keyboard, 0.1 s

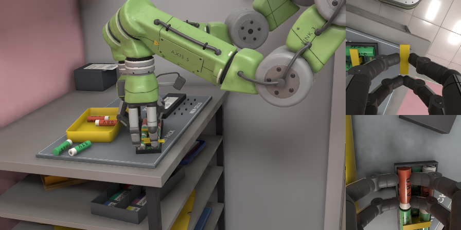R -94 408 1118, 15 99 0, 99 -15 0, 12, tips 18 -13 129, 18 15 131, -18 15 131, -18 -13 129. L -76 363 905, 0 100 0, 0 0 -100, 7, tips 19 12 146, 18 -10 147, -18 -5 146, -18 5 145. Base. Camera 425, -2 32 95, 100 5 0

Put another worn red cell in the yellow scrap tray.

R> x12 thumb 0 -1 -2 index 0 -5 -3 middle 0 -5 -3 ring 0 0 -2 L> x7
